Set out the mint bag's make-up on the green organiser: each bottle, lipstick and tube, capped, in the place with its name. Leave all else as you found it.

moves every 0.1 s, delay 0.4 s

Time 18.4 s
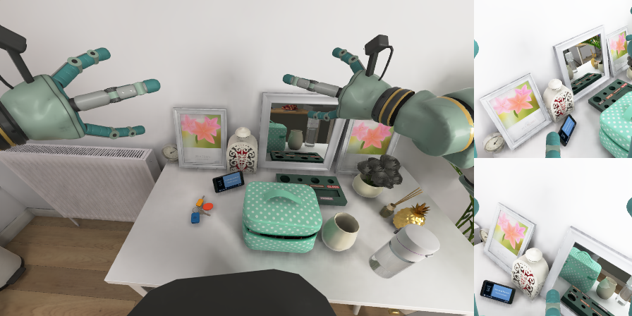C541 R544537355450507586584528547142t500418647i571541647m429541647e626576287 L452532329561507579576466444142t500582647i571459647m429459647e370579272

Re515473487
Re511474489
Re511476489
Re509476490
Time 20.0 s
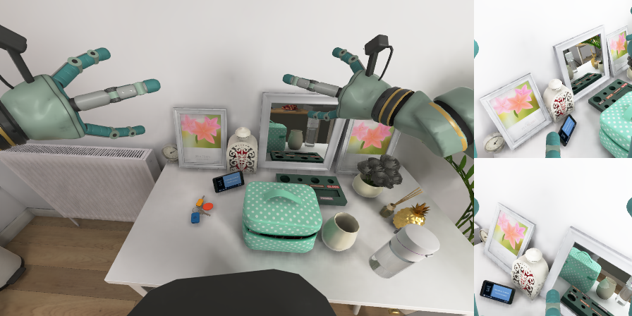C541 R543537355450507586584528547142t500418647i571541647m429541647e635554277 L452532330561507579576466444142t500582647i571459647m429459647e370579272

R509516498484497504500t500509499i491495499m509495499 L499505507498505503500t500491500i491505500m509505500
R510519497481497505500t500506500i491495500m509495500 L499506509498506504500t500494500i490506500m510506500
R511520497479497505500t500505500i490495500m510495500 L500508509497507505500t500495500i490506500m510506500
R511522497478497505500t500506500i490494500m510494500 L500509510497508505500t500495500i491505500m509505500
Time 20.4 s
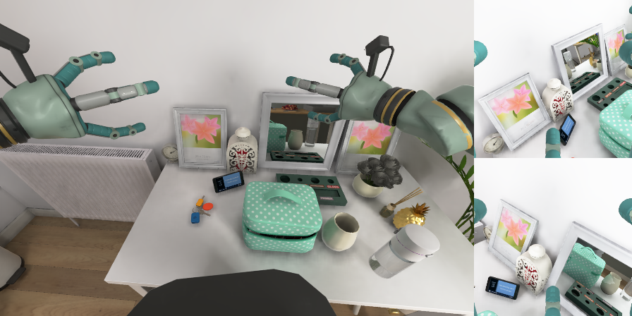C541 R545540355449513585583533545126t500429647i562535647m438535647e635553276 L452533331564509577574466442126t500571647i561465647m439465647e370580272

R511522497478498505500t500507500i490494500m510494500 L501509509496508506500t500493500i490506500m510506500
R510523497478499504500t500508500i490494500m510494500 L502510509496508506500t500492500i490506500m510506500
R510523497478500503500t500508500i490494500m510494500 L503511508496507507500t500492500i490506500m510506500
R510522497478500503500t500508500i490494500m510494500 L504512507496507507500t500492500i490506500m510506500
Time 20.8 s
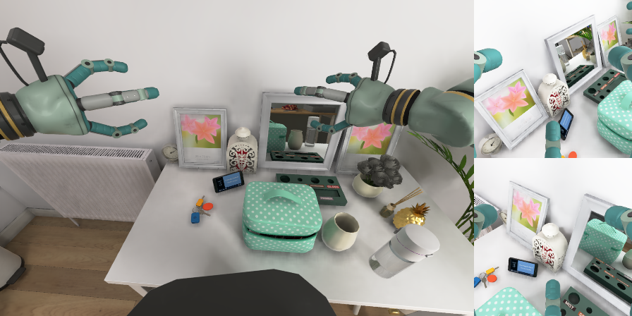C541 R548547354445528579579547539107t500435647i552530647m448530647e637553273 L452536334568514572572468438106t500565647i552470647m448470647e370580272

R510522498477501503500t500508500i490494500m510494500 L505513506496507508500t500492500i490506500m510506500
R511522498477501502500t500509500i489494500m511494500 L507515504496507508500t500491500i495503500m505503500
R511523498477502501500t500511500i489494500m511494500 L509516503496506509500t500490500i495503500m505503500
R511522497478503501500t500512500i495497500m505497500 L510517502495505509500t500488500
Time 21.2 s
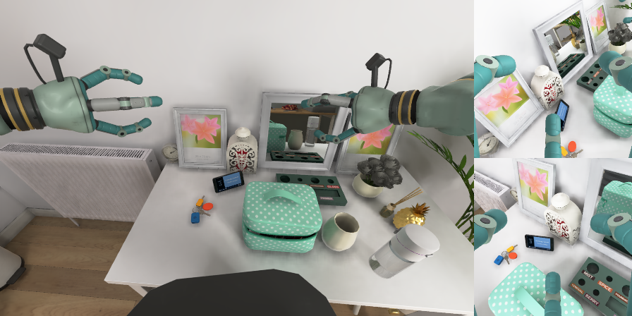C541 R552556353442545568576560526083t500445647i541523647m459523647e637552271 L453540337573523564568470433083t500555647i540477647m460477647e370579273

R510522497478503500500t500512500i496498500m504498500 L512517500495504510500t500495499i493504498m507504498
R510522497478504500500t500512500i498499500m502499500 L513519498495504510500t500480494i473515489m527515489
R510522498478504499500t500511497i483490494m517490494e493496513 L515520496496503510500t500495499i495503499m505503499
R510523498478505499500t500503500i499499500m501499500 L517521495496503510500t500479494i480511491m520511491
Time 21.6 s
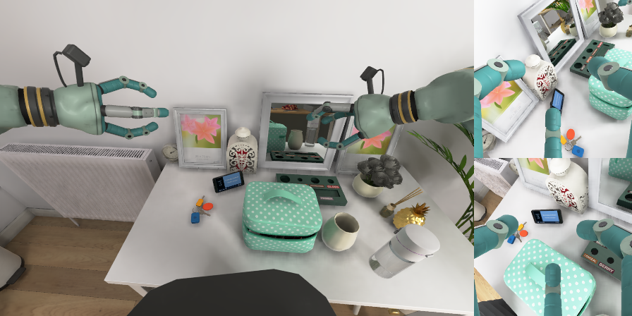C541 R556565353442561554575566506057t500456647i528516647m472516647e637553273 L455546339575534556565473429064t500544647i533481647m467481647e371577276

R510522498478505498500t500501500 L518522494495502510500t500506503i514492505m486492505
R510523498478506497500 L519523492495502510500
R510523498479506496500 L520523491495501510500
R510523498479506495500 L520523490496500510500
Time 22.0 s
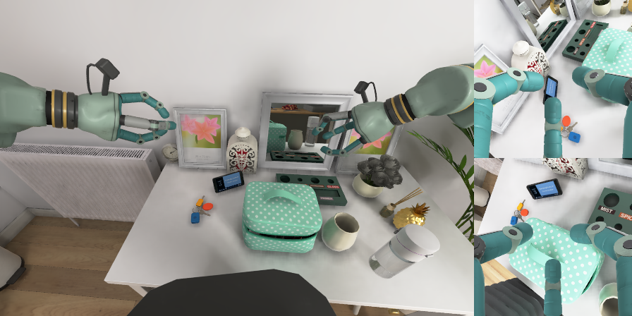C541 R559574351444573538574565485034t500471645i520511645m480511645e635553276 L460554339573546551565477427031t500530644i518490643m482490643e373574279

R510523498479506495500 L521523489495500510500
R509523498479507494500 L521523488496499510500
R509523498480507494500 L522523488495499510500
R509523498480507493500 L522522488496499509500
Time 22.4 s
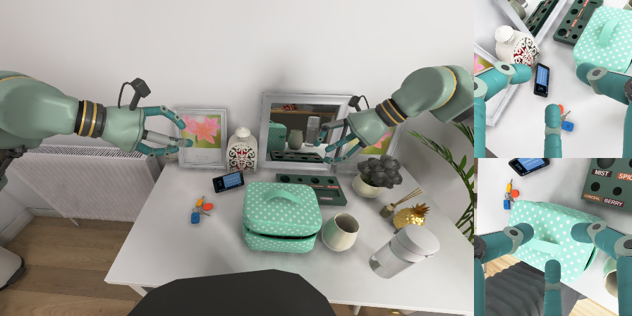C541 R563583351448583521574556463042t500470646i525514647m475514647e632552281 L467563336567558546566481427051t500535647i529483646m471483646e376571284

R510523498480507492500 L522522487495499509500
R509523498480507491500 L521522486495499509500
R509522498482507491500 L521523486495498509500
R507518499486506492500 L521523486495498508500
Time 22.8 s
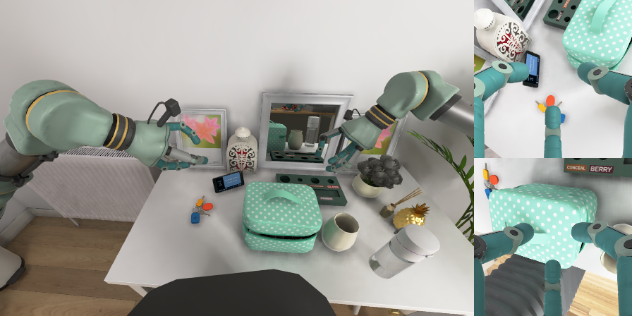C541 R567592350455589502574539444043t500470646i525514647m475514647e628552287 L475572332559568543569485429054t500535647i530483647m470483647e381569290

R505514498489505494500 L522522487495498508500
R504517498490504494500 L521521487495498508500
R504525498490504494500 L521521486495498508500e530501519
R502538498492503495500 L520520487495498507500
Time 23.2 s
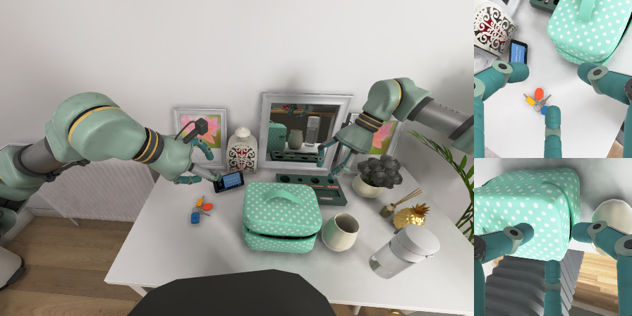C541 R571602349464592483571514431043t500470646i525514647m475514647e622552295 L483582327549577540572489431054t500535647i530483647m470483647e391566299

R500547498 L519519488495498506500
R498552497 L517517489496498506500
R497552497 L515515489496498505500
R496552498 L512513490497499505500
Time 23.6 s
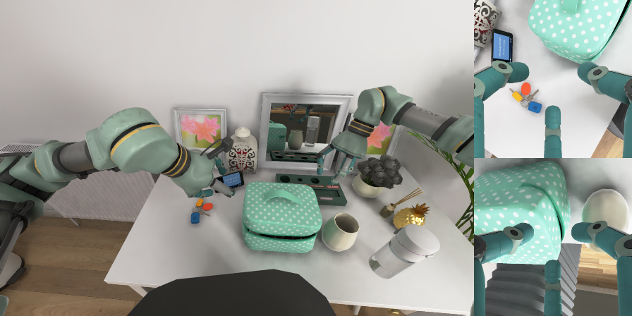C541 R573610349469591473567501426043t500470646i525514647m475514647e619554299 L491590323541584535574492434054t500535647i530483647m470483647e402565306

R496551498 L510511492497499504500
R497546498 L508509494498499503500
R497540498 L507507495498499502500
R497534498
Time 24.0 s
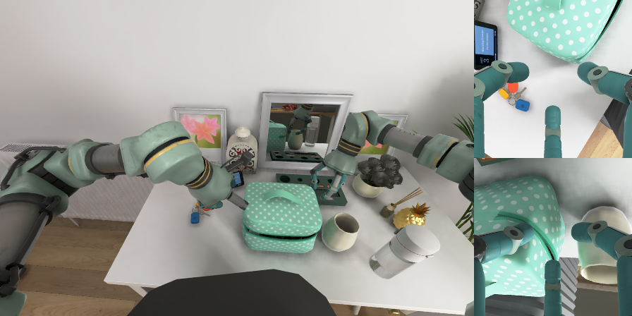C541 R572627348470591472567499426043t500470646i525514647m475514647e617561299 L496596320535588532576493436054t500535647i530483647m470483647e408565309

R497530498 L502501497
R497526498
R498520498
R499512498
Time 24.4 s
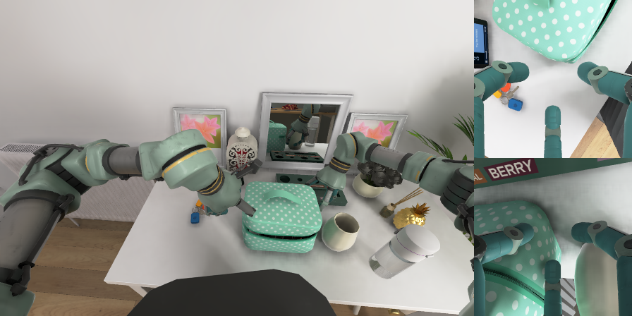C541 R571645348470591472567499426043t500470646i525514647m475514647e614571301 L499600318531590530577495437054t500535647i530483647m470483647e415565311

R499504499
hold
hold
hold
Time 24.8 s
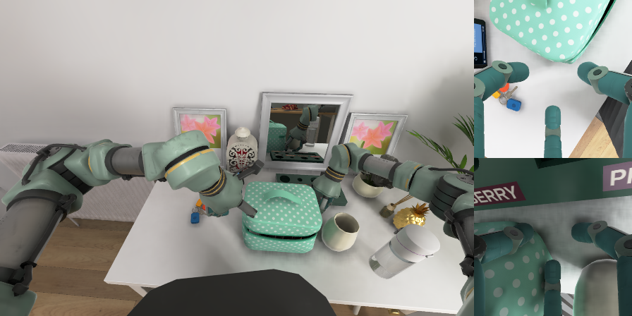C541 R571653347470591472567500426043t500470646i525514647m475514647e613575301 L499600318531590530577495437054t500535647i530483647m470483647e415565311

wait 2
R499497498 L498498498
hold
R499497498
L499498498
R499498498
hold
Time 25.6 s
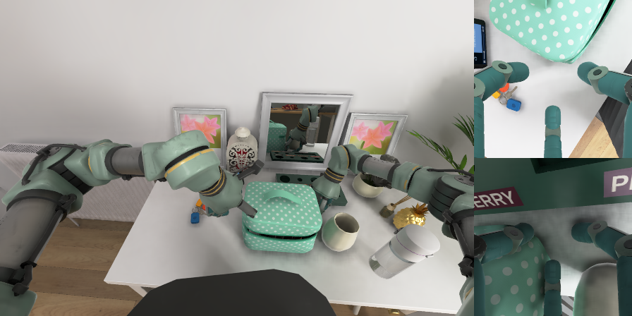C541 R571654347470591472567500426043t500470646i525514647m475514647e612576301 L499600317531590530577495437054t500535647i530483647m470483647e415565311

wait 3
R499498499
hold
hold
R494499497
R487500494
R480500491
R477500490
R475499490
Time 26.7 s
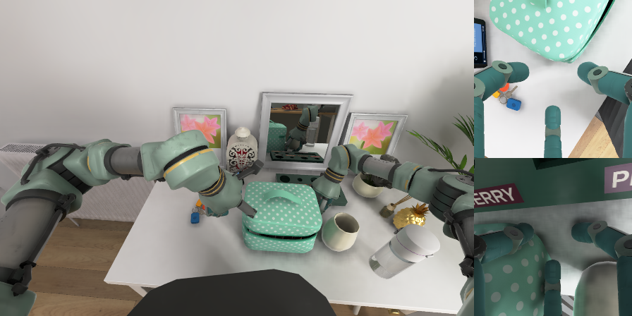C541 R571653347470591472567500426043t500470646i525514647m475514647e613576301 L499599317531590530577495437054t500535647i530483647m470483647e415565311

R474499490m499500500
R475499490
R475499490t500500501
R476499490
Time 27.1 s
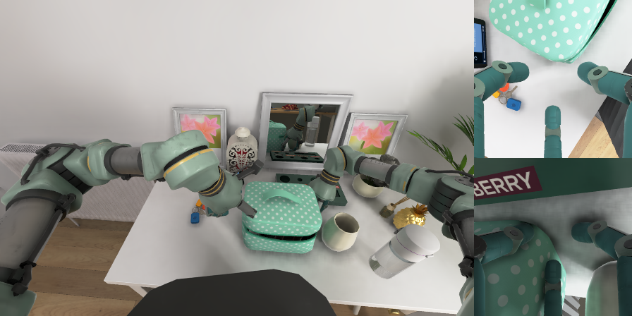C541 R565654345470591472567500426042t500471646i525514647m475515647e612577301 L499599317531590530577495437054t500535647i530483647m470483647e415565311

R476498490
R476498490
R475499490t500499500m498499500
R475499490
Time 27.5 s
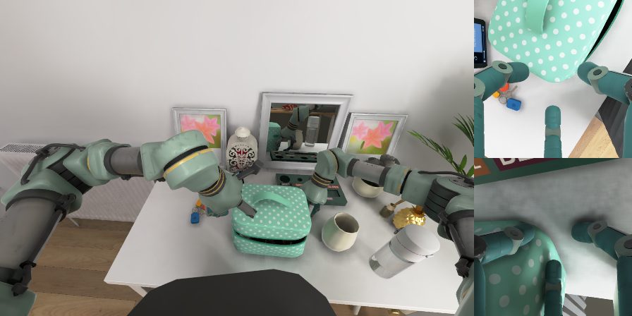C541 R557654342470591472567500426042t500471646i525514647m475515647e611578302 L499599317531590530577495437054t500535647i530483647m470483647e415565311

R476499490
R476499491t500499500
R476499491
R476499491
